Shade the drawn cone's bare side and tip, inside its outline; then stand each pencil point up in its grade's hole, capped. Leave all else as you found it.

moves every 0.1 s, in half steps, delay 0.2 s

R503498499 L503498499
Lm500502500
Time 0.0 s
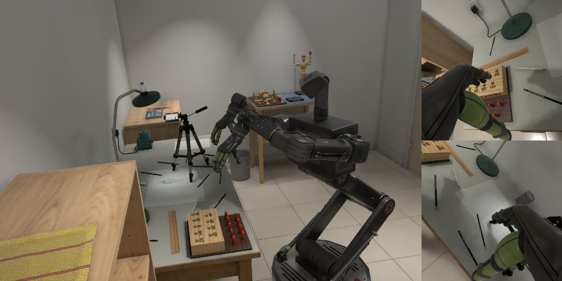C521 R506657668501600499411500454096t515488623i521606624m504606625r487607622l472604602e547651738 L504656589500600501589500546096t515512623i521394624m504394625r487393622l472396602e570621537

Li498500500m500519499r500511501l500502501
Li496500500m500544485r500542494l502524507
Li495500500m501555462r502563467l506554496
Lm502541456r503550448l507561468
Li498500500m502517469r502523457l505538455
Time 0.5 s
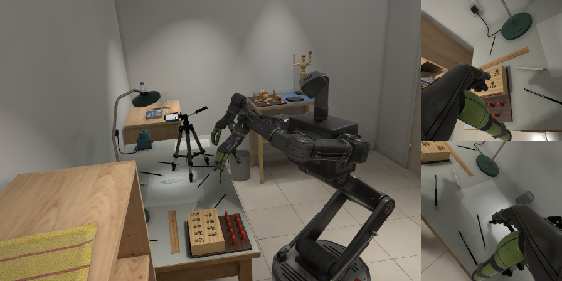C521 R506657668501600499411500454096t515488623i521606624m504606625r487607622l472604602e547651738 L504656589500600501589500546080t515512623i517394624m504439609r488438613l474424609e570621537

Ll501511465
Lm500501494l500500486
Lm500500496r500500498l500498495
Rm500498500 Lr500500498l500499497
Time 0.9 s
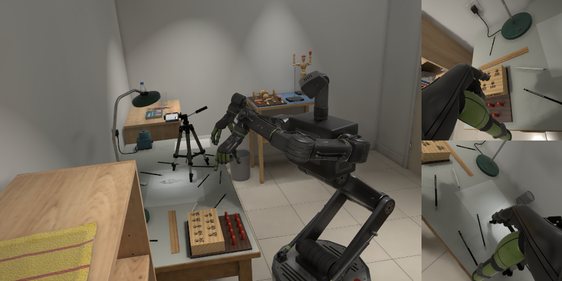C521 R506657668501600499411500454096t515488623i521606624m504606625r487607622l472604602e547652738 L504656589500600501589500546072t515512623i515395624m506456577r490461570l478462563e570621537

Ri498500500m500481499r500489501l500498501 Lr500500498
Ri496500500m500456485r500458494l502476507 Lr500500498l501500499
Ri495500500m502445462r502437467l506446496 Ll501500499
Rm502459456r503450448l507439468 Lr500500498
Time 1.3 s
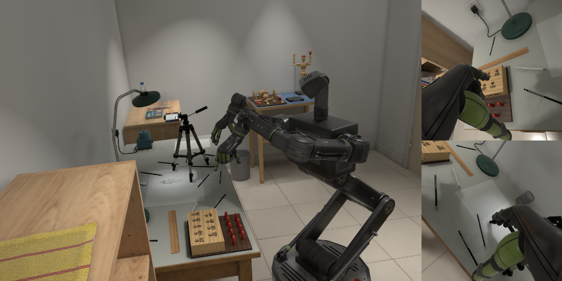C521 R506657668501600499411500454091t515488623i519605624m504584623r487590622l472597606e547652738 L504656589500600501589500546072t515512623i515394624m506456575r490461568l478461560e570621537

Ri498500500m502483469r502477457l505462455 Lr500499499
Rl501489465 Lr500499499
Rm500499494l500500486
Rm500500496r500500498l500502495
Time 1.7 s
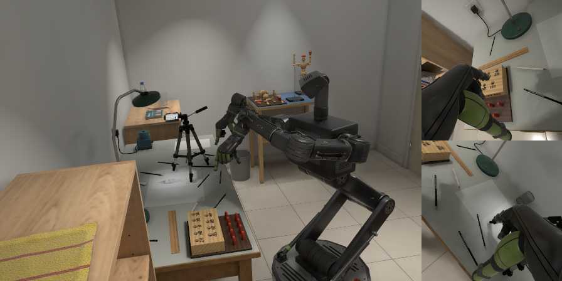C521 R506657668501600499411500454071t515488623i516605624m506544579r490540572l479537570e547652738 L504656589500600501589500546072t515512623i515394624m506456575r490460567l479461560e570621537

R501494498r500500498l500501497 L503494499
R503484499r500500498e500488500 L503484499e499486502
R503470499r500500498e500476500 L503470499e499472502
R503458499l501500499e500464500 L503458499e499462502
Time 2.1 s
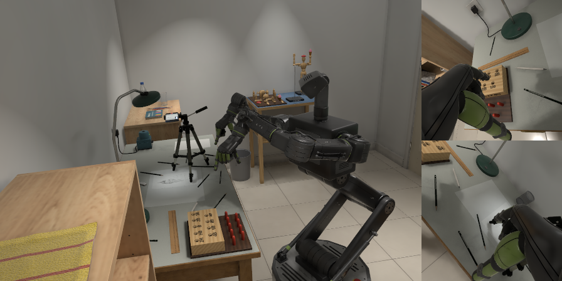C521 R506656668501600499411500454072t515488623i515605624m506544575r490539569l478539561e547651738 L504655589500600501589500546072t515512623i515394624m506456575r490460566l479461560e570621537

R503450499e500454500 L501450498e498456504
R503446499r500501499e500452500 L501448498e498452504
R501450498e498456499 L503450499e499454502
R501456498r500501499e500462500 L504456500e499456502
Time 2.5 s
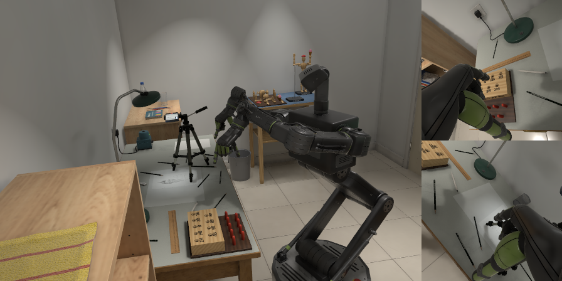C521 R506647668501600499411500454072t515488623i515605624m506544575r490539567l479539560e547643738 L504645588500600501589500546072t515512623i515394624m506456575r490460566l479461560e570613537

R503454499e500460500 L503456499e499456502
R504454497e500460500 L503454499e499458502
R503456499e500462500 L503456499e499458502
R503456499e500462500 L503458499e498458504
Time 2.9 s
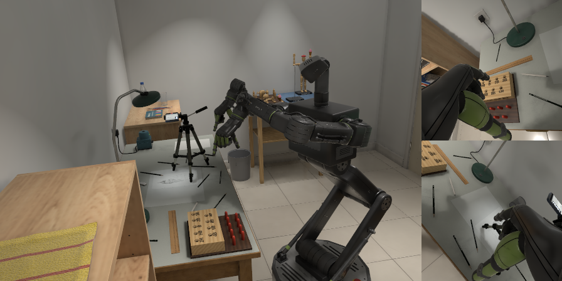C521 R506637668501600499411500454072t515488623i515605624m506544575r490540566l479539560e547633738 L504636588500600501589500546072t515512623i515394624m506456575r490460566l479461560e570603537

R503458499e500466500 L503458499e499460502
R503458499e500464500 L504458500e499460502
R504460500e500466500 L504460500e499460502
R504460500e500466500 L503460499e499462502
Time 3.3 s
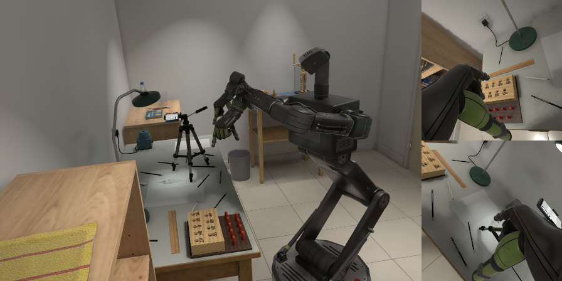C521 R506627668501600499411500454072t515488623i515605624m506544575r490540566l479539560e547621738 L504626589500600501589500546072t515512623i515394624m506456575r490460566l479461560e570592537

R504468497e501474498 L503468499e497468501
R504480497e501484498 L503480499e497476501
R503492499
hold
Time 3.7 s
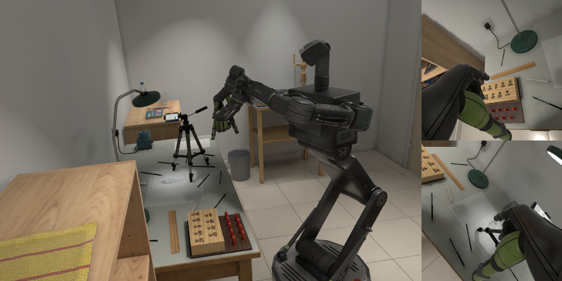C521 R506621668501600499411500454072t515488623i515605624m506544575r490540566l479539560e547616738 L504619589500600501589500546072t515512623i515394624m506456575r490460566l479461560e570586537

hold
hold
hold
R530492475487494489500t500510501i500490501 Lt500490502i500510502
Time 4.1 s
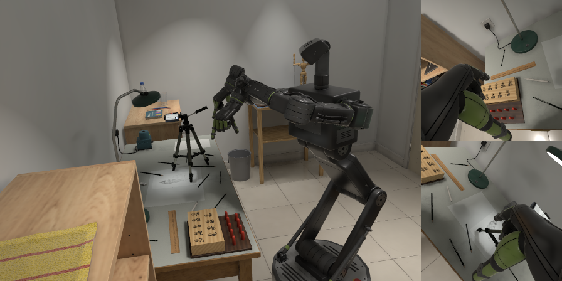C521 R506621668501600499411500454072t515488623i515605624m506544575r490540566l479539560e547615738 L504619589500600501589500546072t515512623i515394624m506456575r490460566l479461560e570585537

R557486450471486477500t500512501i500489501 Lt500488501i500511501
R573478435460482468500t500513501i500487500 Lt500487501i500513500
R582470431455480460500t500510497i499487490 Lt500491497i500511492
R586456433453478455500t500511490i500486484 Lt500490492i500513485
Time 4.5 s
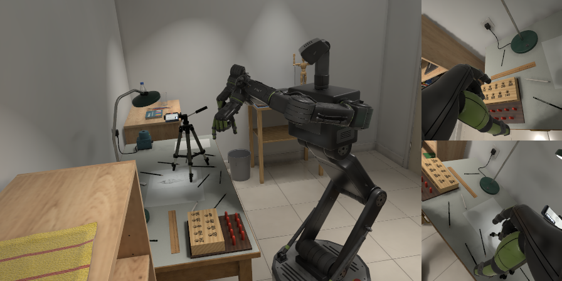C521 R516618658516597482416504446054t515500624i516593625m506544575r490540566l479539560e547616737 L504619588500600501589500546054t515500625i516407625m506456575r490460566l479461560e570585537

R587446440454478453500t501513483i501489485 Lt500487483i500512484
R588436451455480450500i502490492 Li501510490
R588428460457480446500t501511491i502490497 Lt501490490i502510496
R582418473460478445500t500510497i501489499 Lt501490496i501510499
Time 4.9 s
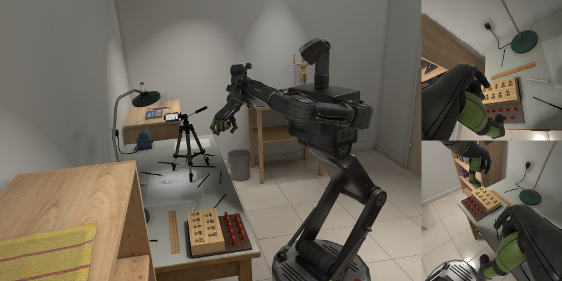C521 R535607644550575457428509431030t516515610i516576609m506544575r490540566l479539560e546618737 L504619588500600501589500546030t516485610i516424608m506456575r490460566l479461560e570585537

R577412484462478444500t501510499i501495500 Lt501490499i500505500
R572406493466478441500t501508500i500495500e499504497 Lt501491499i500505500
R565404503469476441500t500501499i501495498m500500499r500500499l500500499e502504501 Lt500501499i501502499m500500499
R554402513473476440500t500497500i500498500l500499500e495506496 Lt500497498i502509496m500500497r500500497l500500498
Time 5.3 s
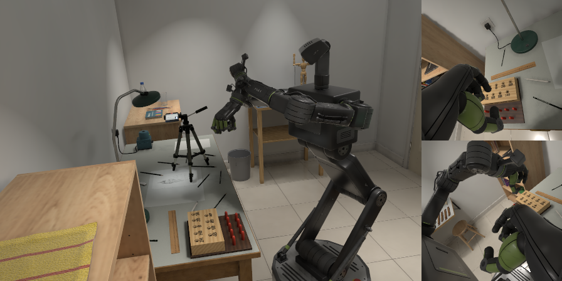C521 R551590640578540452443513419015t517525607i518567608m506544575r490540566l479539560e545619736 L504619589500600501589500546016t517475607i517432608m506456575r490460566l479461560e570585537

R543400521476474440500t500501500e494506495 Lt500500501i500502500m500501500r500500499l500501500
R534398527479474439500m500500501e494506495 Lt500498501m500500501
R525400532481472438500t500503499i500499499e494504495 Lt500499500i499500501r500500501l500500501
R515402538484470437500t501508496i502491496m500500498r500500498l500501498e495504496 Lt501491496i501509496m500500498r500499498l500499498
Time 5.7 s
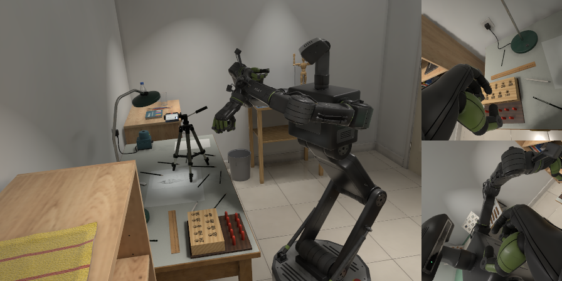C521 R563564645594487467469517406012t517527607i518565608m506544574r490540566l479538560e544619735 L504619589500600501589500546011t517473607i518437607m506457574r490460565l479461559e570584537

R505406540488470437500t500501500i499500500m501500500r500500501l500501500 Lt501499500i500499501m500500501r500500501l500499500
R492412540492470438500i499502501m500500501r500500501 Lm500500501r500500501
R481418540494468439500m500500501 Lt500503502
R473422538494466439500
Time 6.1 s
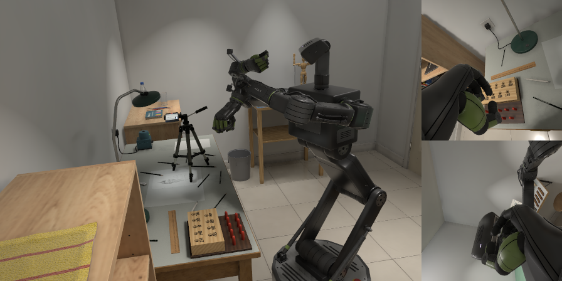C521 R563542655582444491499515401007t517531606i518563607m507544574r490540566l478539559e543619735 L504619589500600501589500546007t518469606i518437607m506457574r490460566l478460559e570584537

R467428535496464440500
R460436532499462442500e496498498
R453442528502462441500
R448450521505462443500
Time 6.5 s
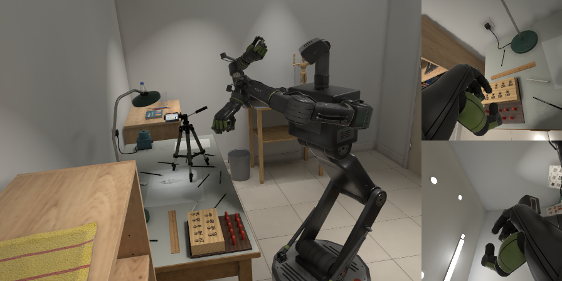C521 R554526664550414511531506405009t517529606i518564607m506544574r490540566l478539560e542618734 L504619588500600501589500546009t518470606i518435608m506457575r490460566l478460559e570584537

R447458517506458445500
R448466511505456447500
R453474506506458452500
R472484502505474471500
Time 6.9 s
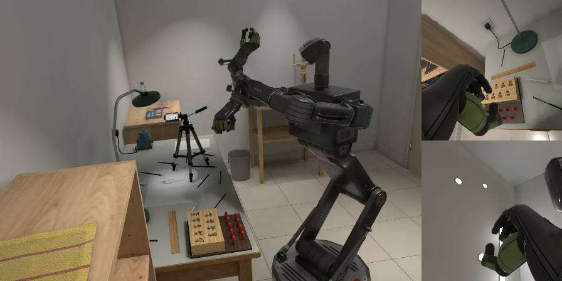C521 R542517668511402516556493417009t517529606i518564607m506544574r490540566l478539560e541618733 L504619589500600501589500546009t518470606i518435608m506457575r490460566l478460559e570584537

hold
hold
hold
R504498497
hold
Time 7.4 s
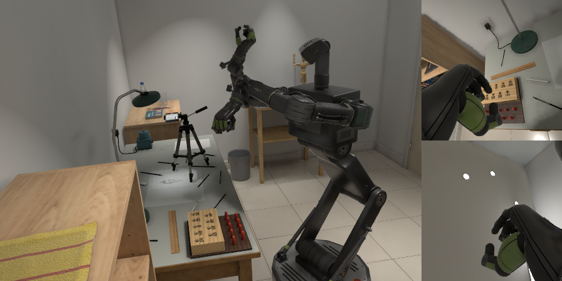C521 R536514669492401513566485427009t517529606i518564607m506544574r490540566l478539560e540618733 L504619589500600501589500546009t518470606i518435608m506457575r490460566l478460559e570584537

L505496498
hold
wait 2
R487490500502478481500e503494504
R468484502505456462500
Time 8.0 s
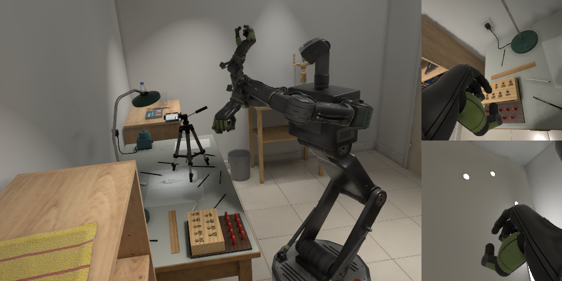C521 R535514669492401513566485427009t517529606i518564607m506544574r490540566l478539560e540618733 L505619588500600501589500546009t518470606i518435608m506457575r490460566l478460559e570584536

R462486500505446458500
R466488497504446460500
R467490495504444460500
R469494492503444461500
